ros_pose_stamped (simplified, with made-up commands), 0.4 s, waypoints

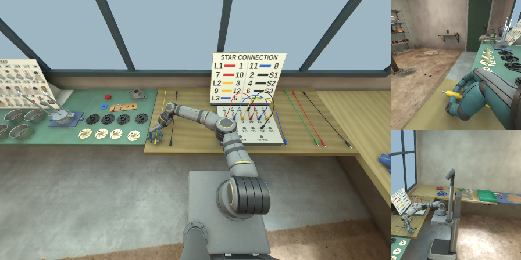R 343 385 11, -72 -2 -69, -2 100 0, 3, tips 15 25 90, 16 45 92, 5 37 54. Base. Head 0 57. Camera 10 159 665, 54 0 -84, 0 -100 0
pose: {position: {x: 0.3428, y: 0.3845, z: 0.0109}, orientation: {x: 0.010, y: -0.920, z: 0.005, w: 0.392}}
gripper: {position: 0.0031}
thumb: {thumb_x: 0.0147, thumb_y: 0.0253, thumb_z: 0.0905}
index: {index_x: 0.0157, index_y: 0.0447, index_z: 0.0921}
middle: {middle_x: 0.0052, middle_y: 0.0373, middle_z: 0.0542}
base: {forward: 0.0000, left: 0.0000, turn_left: 0.000}
head: {pan: -0.002, tilt: 0.999}

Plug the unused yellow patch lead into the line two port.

pose: {position: {x: 0.3550, y: 0.3782, z: 0.0142}, orientation: {x: -0.025, y: -0.935, z: -0.014, w: 0.354}}
gripper: {position: 0.0000}
thumb: {thumb_x: 0.0147, thumb_y: 0.0284, thumb_z: 0.0884}
index: {index_x: 0.0167, index_y: 0.0377, index_z: 0.0881}
middle: {middle_x: 0.0052, middle_y: 0.0383, middle_z: 0.0524}
head: {pan: -0.003, tilt: 0.999}
